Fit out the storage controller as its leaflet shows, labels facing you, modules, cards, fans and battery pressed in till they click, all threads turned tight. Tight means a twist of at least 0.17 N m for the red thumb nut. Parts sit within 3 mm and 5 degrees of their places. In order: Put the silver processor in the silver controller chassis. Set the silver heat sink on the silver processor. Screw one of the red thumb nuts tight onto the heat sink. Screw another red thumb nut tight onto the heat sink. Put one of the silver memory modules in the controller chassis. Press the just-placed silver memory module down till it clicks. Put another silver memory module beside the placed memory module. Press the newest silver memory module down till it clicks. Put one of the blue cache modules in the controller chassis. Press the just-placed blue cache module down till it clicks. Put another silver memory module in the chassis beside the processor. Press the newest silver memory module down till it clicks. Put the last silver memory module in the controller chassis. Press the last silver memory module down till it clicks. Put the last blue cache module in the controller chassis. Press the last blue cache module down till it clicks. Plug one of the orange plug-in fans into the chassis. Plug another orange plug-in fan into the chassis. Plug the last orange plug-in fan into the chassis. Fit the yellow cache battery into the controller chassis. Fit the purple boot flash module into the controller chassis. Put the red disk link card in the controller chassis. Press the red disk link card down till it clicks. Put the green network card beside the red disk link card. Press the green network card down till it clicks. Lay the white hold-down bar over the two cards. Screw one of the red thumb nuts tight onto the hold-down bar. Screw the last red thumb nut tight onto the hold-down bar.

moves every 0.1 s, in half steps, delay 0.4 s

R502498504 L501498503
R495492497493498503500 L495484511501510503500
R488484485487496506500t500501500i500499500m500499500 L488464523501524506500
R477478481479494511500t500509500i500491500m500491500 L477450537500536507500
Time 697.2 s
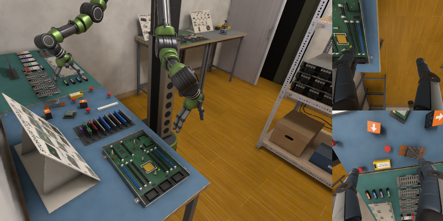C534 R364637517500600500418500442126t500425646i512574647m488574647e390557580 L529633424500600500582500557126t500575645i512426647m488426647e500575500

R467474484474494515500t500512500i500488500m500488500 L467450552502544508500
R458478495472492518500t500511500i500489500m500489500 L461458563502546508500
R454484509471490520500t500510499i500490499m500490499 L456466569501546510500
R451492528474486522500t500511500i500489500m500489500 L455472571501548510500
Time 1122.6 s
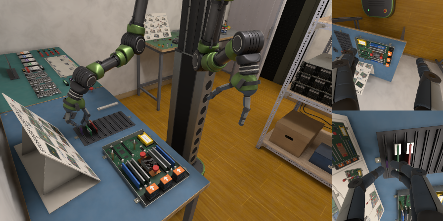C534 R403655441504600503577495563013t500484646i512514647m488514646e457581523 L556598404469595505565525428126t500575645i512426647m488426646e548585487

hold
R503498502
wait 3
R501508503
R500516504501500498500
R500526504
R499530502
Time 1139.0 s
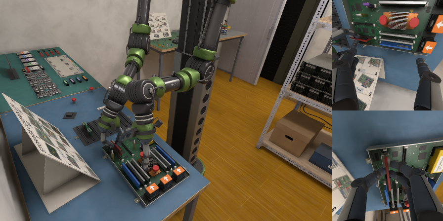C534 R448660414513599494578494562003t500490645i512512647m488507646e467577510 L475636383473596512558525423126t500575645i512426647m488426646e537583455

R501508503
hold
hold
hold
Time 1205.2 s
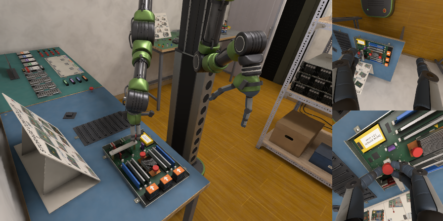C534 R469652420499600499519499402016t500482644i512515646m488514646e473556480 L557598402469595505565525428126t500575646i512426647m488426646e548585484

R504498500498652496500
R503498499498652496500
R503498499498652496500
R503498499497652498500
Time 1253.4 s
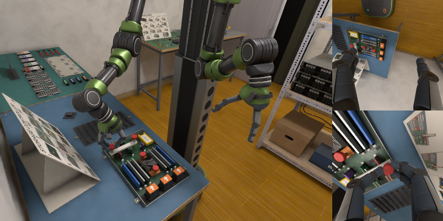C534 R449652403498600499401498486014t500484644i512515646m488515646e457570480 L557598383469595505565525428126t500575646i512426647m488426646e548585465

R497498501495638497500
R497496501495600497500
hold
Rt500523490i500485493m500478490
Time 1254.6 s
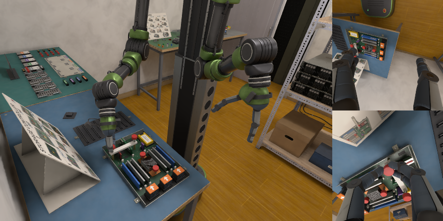C534 R447652402500600498477502597013t500484644i512510645m488517646e465582503 L556598383469595505565525428126t500575646i512426647m488426646e548585465

R505482503t500497500i500504500m500503500
R503466502t500497500i500506500m500503500
R504448512t500491500i500513500m500509500
R506432528t500483500i500521500m500516500
R509428550t500478500i500524501m500521500
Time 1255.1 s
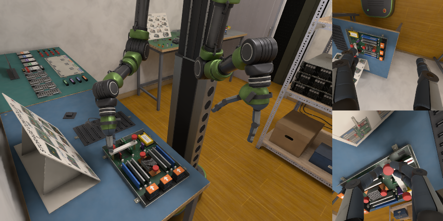C534 R448651402500600498477502597020t500481645i512514646m488519646e466582503 L557598383469595505565525428126t500575646i512426647m488426646e548585465

R513432570m500516500
R516440583
R518448587
R515456581
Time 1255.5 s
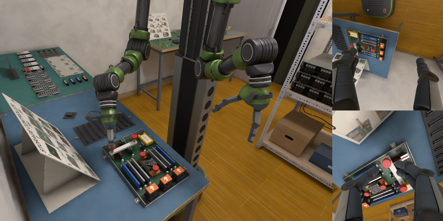C534 R449643404500600498477502597044t500469645i512529646m488530647e466583506 L557598383469595505565525428126t500575646i512426647m488426646e548585465

R514464568
R510476549
R506486528
hold
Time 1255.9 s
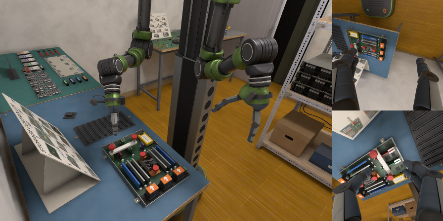C534 R451633417500600497477503597070t500456645i512542647m488542647e469585517 L557598383469595505565525428126t500575646i512426647m488426646e548585465

hold
hold
hold
hold
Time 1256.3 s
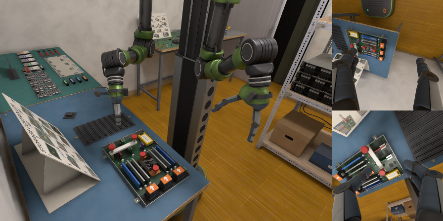C534 R452629424500600498477502597070t500456645i512542647m488543647e471586525 L557598383469595505565525428126t500575646i512426647m488426646e548585465

hold
hold
R503500502
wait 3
R501498503
hold
hold
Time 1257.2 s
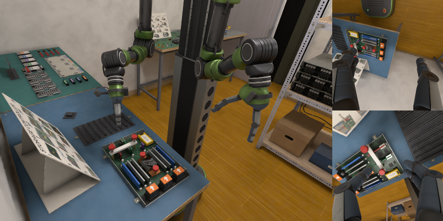C534 R452629424500600498477502597070t500456645i512542647m488543647e471586525 L556598383469595505565525428126t500575646i512426647m488426646e548585465

hold
hold
hold
hold
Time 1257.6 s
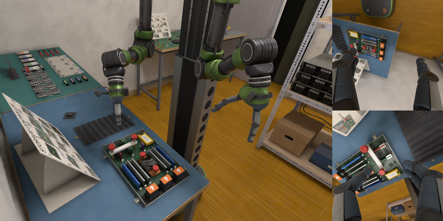C534 R452629424500600498477502597070t500456645i512542647m488543647e471586525 L557598383469595505565525428126t500575646i512426647m488426646e548585465

hold
hold
hold
hold
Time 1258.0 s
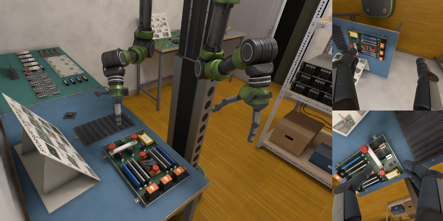C534 R452629424500600498477502597070t500456645i512542647m488543647e471586525 L556598383469595505565525428126t500575646i512426647m488426646e548585465

done
